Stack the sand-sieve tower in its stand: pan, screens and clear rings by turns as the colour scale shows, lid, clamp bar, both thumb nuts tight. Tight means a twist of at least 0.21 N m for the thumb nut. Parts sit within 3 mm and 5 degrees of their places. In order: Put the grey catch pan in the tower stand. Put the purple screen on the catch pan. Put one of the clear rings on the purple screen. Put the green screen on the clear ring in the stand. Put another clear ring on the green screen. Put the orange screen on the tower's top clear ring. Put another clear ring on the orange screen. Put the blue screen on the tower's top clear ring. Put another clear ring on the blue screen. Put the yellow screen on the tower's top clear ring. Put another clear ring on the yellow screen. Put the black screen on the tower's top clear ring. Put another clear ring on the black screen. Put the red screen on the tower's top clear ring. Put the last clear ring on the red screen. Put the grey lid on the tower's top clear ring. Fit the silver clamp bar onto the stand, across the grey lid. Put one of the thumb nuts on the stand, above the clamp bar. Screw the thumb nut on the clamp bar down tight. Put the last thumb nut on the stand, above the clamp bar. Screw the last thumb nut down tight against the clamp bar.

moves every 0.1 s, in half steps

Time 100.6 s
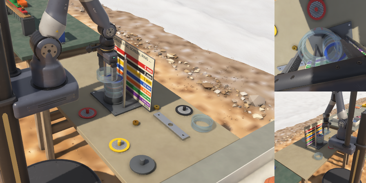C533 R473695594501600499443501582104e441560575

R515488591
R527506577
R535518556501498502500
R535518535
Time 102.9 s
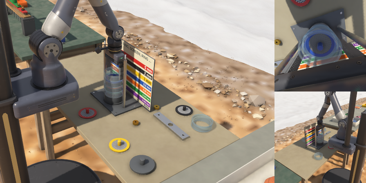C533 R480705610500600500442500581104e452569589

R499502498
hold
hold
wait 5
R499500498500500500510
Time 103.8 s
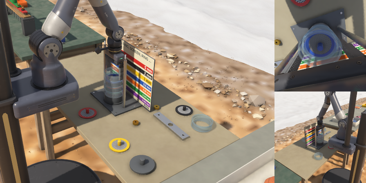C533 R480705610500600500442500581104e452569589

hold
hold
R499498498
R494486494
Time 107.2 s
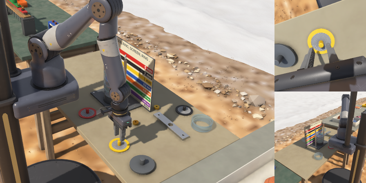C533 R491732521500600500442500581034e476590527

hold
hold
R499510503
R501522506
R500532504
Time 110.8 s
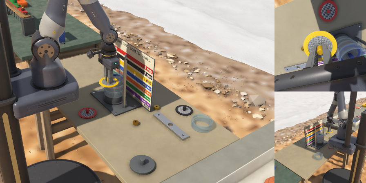C533 R475694580500600500442500582015e440559569

R493474602
R502488601
R515504591
R526514575
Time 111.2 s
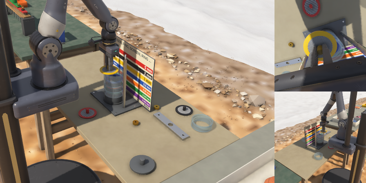C533 R475691601500600499442501582015e438560578

R531518556503498501500
R528516539
R517510520
hold
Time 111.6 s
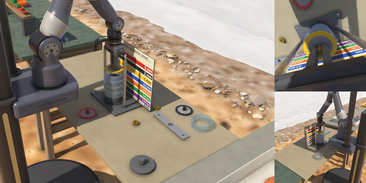C533 R480695610500600500442500581015e445563584

hold
hold
hold
R501500497
R500500496
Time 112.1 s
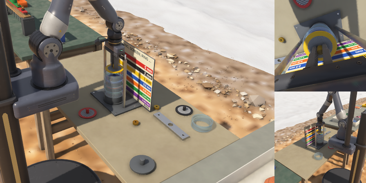C533 R480695610500600501442500581015e445564584

hold
hold
hold
R500504500
R500510500
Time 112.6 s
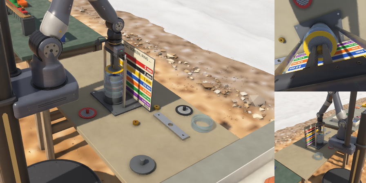C533 R480696610500600501442500581015e445564584

R500520500
R499524498
R499522498
R502516499
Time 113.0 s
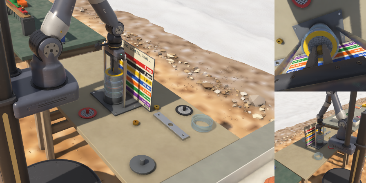C533 R480700610500600501442500581015e449566587

R502510499
R499504498
hold
hold
hold
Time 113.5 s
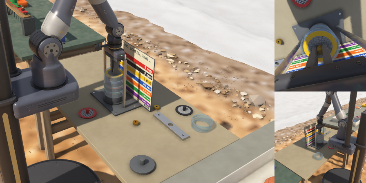C533 R480701609500600500442500581015e450567587

R500500500500500500512
hold
hold
hold
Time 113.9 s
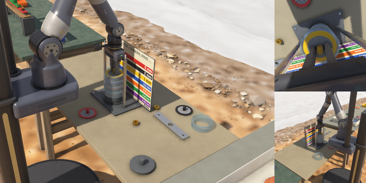C533 R480701610500600500442500581027e450567587

R494486494
R486460488
R466452483500498500540
R445464482500498500540
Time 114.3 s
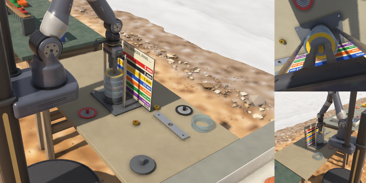C533 R477695608500600500441500581030e443563583

R424486494500500500540
R409506515500500500540
R404520534498500501540
R407528546498502501540
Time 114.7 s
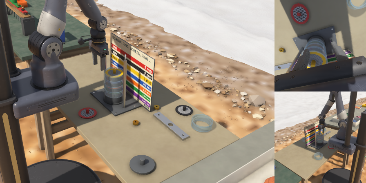C533 R458695610501600500441501581066e434560584

R413534554501502502540
R418538558501502502535
R419540564
R420540566
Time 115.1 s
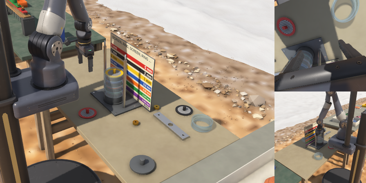C533 R440703623501600499442501582102e429564599

R423540567
R423540567
R424542568
R424542568
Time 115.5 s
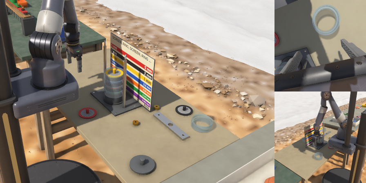C533 R424712637501600499442501582110e420572614

R423540567
R423540567
R425540566
R425540566502498503500
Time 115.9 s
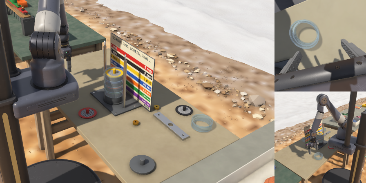C533 R407721652501600499442501582110e408582626

R429536561
R436532557
R446528546
R458522534
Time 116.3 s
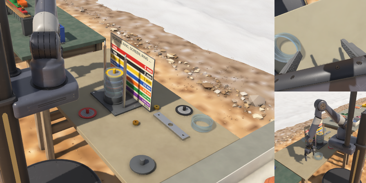C533 R393728664500600500441500581110e399591633

R474514523
R489504509
R498500501
hold
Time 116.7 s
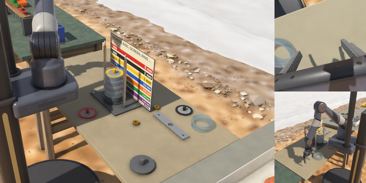C533 R389730667500600500442500581110e396594634

hold
B500496500
B500485500
B500470500
B500456500
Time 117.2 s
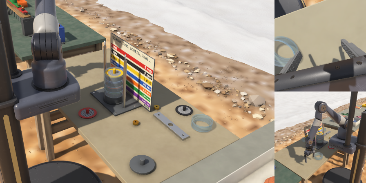C533 R393730662500600500441500581110e400594629

B500448500
B500445500
B500448500
B500457500
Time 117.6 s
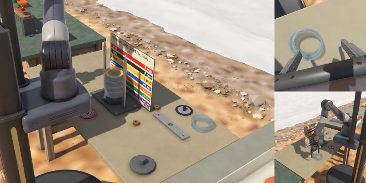C533 R406730643500600500442500581110e413594610

B500469500
B500485500
hold
hold
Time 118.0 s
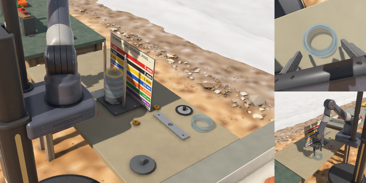C533 R411730636500600500441500581110e418594603

hold
hold
R498504492
R494512490
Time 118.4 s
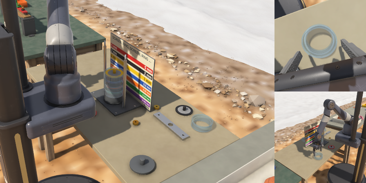C533 R411731636500600500441500581110e418594604

R495512491
R498508497
R501518497
R501530497
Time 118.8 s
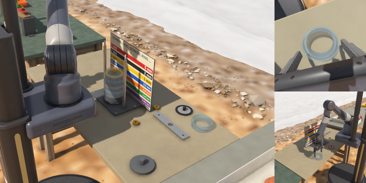C533 R410734635500600500441500581110e417596605

R502530499
R500522500
R501514497
R501506497
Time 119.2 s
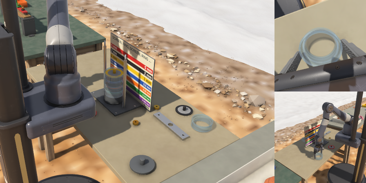C533 R410739635500600500441500581110e416601608

hold
hold
R500500500502500499482
hold
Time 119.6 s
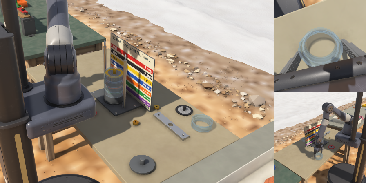C533 R410740635500600501441500581105e416601608

R501498497500500500500
hold
hold
hold
R505472497
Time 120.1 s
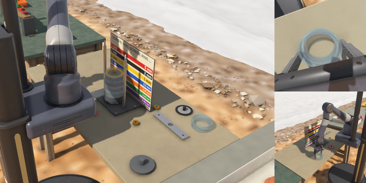C533 R410740635500600500441500581104e416601608

R514444492
R532428479
R547424470
R560422464
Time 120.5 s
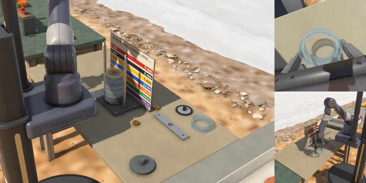C533 R416726631500600501441499581104e422588600

R567424460500498500500
R570428458
R570430458
R570430458
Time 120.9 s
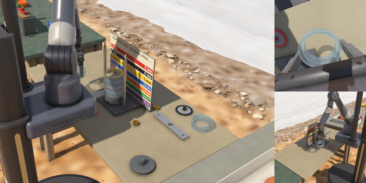C533 R431710623499600501441499581104e432574587

R572430457
R574432456499498498500
R577434457
R579440457
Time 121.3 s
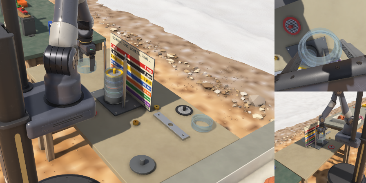C533 R447696614500600501440499580104e440564571

R585446459
R592456466
R596468473
R591488488
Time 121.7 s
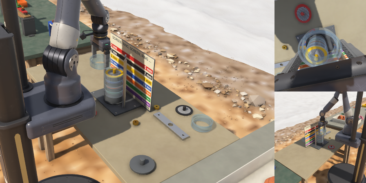C533 R465686606499600501440499580104e446560559

R583506502499502498500
R562518514
R543520518500502500500
R522512513
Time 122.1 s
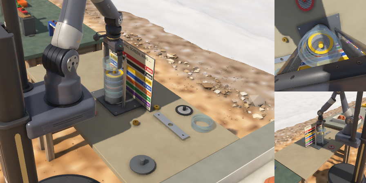C533 R479689608499600500441500581104e454563564

hold
hold
hold
R501508497
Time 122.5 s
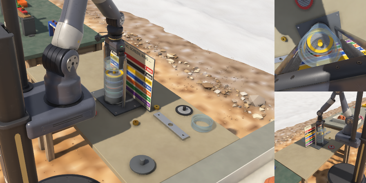C533 R480689609499600500441499581104e454564565

R502516499
R502522499
R500524500
R499524498
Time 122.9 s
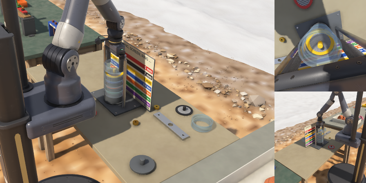C533 R480694609499600500441499581104e456566568

R499516498501500497500
R501510497
hold
R501500497
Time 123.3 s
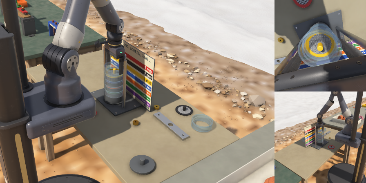C533 R480697609501600500441500581104e457567570

R499500498
hold
hold
R501498497500500500510
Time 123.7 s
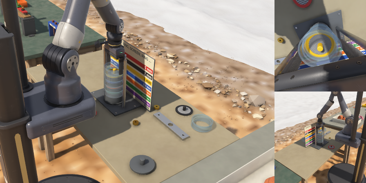C533 R480697609501600500441500581104e457567570

hold
hold
hold
R498494497
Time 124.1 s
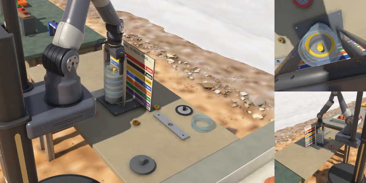C533 R480697609501600500441500581110e457567570

R490474492
R480452482501502502460
R473446458500502500460
R474450432500502500460
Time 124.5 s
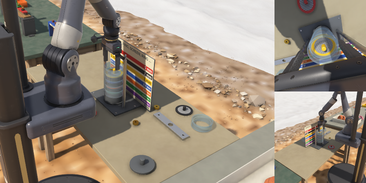C533 R476688603501600500442500582094e452562561

R494464411500502500460
R519476398498500501460
R540490399498500501460
R555504405500498500463
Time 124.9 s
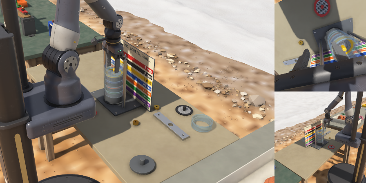C533 R481683582500600501443499582058e447556546

R572518418499496498500
R585530431497494499500
R592540448497494499500
R597546459499494498500
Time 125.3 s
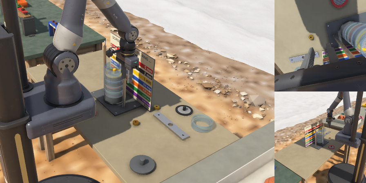C533 R498690569500600501439499579034e458559545

R600548469499494498500
R601550475499492498500
R603550481499492498500
R602548488499494498500
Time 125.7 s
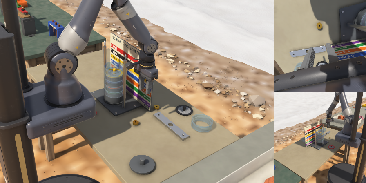C533 R520701564500600501435499576034e478568547

R604548494499494498500
R602550500
R597550514
R593550531
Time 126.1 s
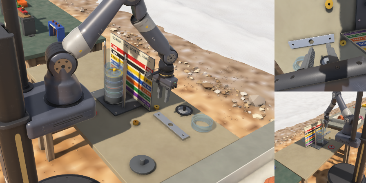C533 R542712566500600500434500575034e495581550

R584548548500502500500
R577550559500506500500
R572550567501508497500
R570548568501508497500
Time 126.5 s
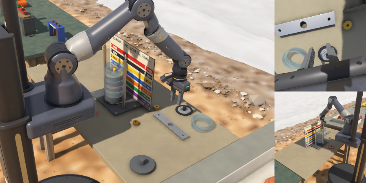C533 R559723579500600500437500578034e506598557

R564544564502508499500
R554538556502508499500
R544530546
R532522534501504497500
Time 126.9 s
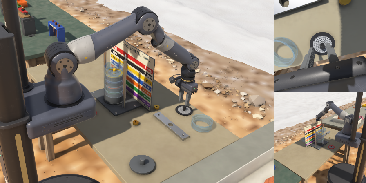C533 R570731590500600500441500580034e512615564

R516512519
R503504505500502500500
R500498500
hold
R499500498
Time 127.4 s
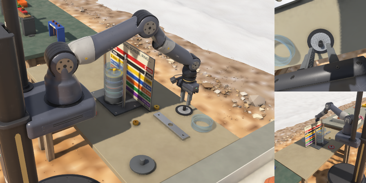C533 R572732592500600500442500581034e513618565

R500510500
R503522501
R503532501
R500536500
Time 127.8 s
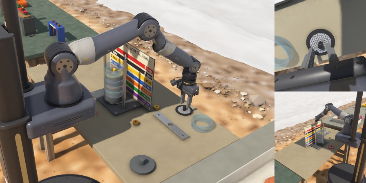C533 R572736592500600500442500581034e514622565

R497532499
R500522500
R499514498
R499506498
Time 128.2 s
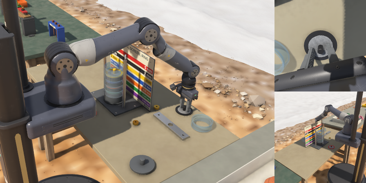C533 R572742592500600500442500581034e515627566

hold
R499500498502500499474
hold
hold
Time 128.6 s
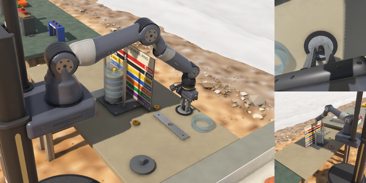C533 R572743592500600501442500581019e515627566

hold
hold
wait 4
R498498501
R498496501
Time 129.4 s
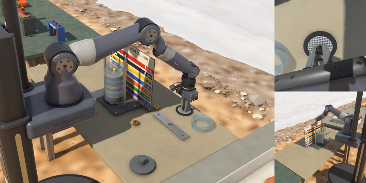C533 R572742592500600501442500581015e515627566

hold
R497498499
hold
hold
R491472493
